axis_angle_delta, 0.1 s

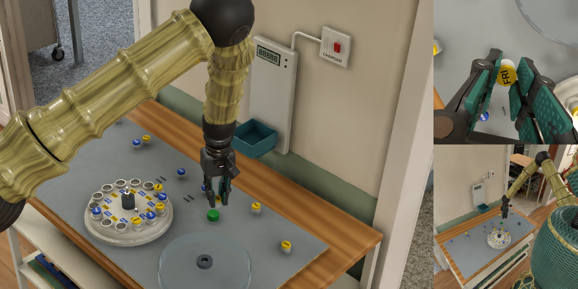R 692 -279 122, 0 0 -100, -80 60 0, 21. Base. Camera -396 -1066 1243, 66 48 -58, 60 -80 2

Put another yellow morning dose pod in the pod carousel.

position: -3.3 5.1 1.4; rotation: 0.12 0.31 -0.94 1.6; gripper: 1.6
base: 0.0 0.0 0.0
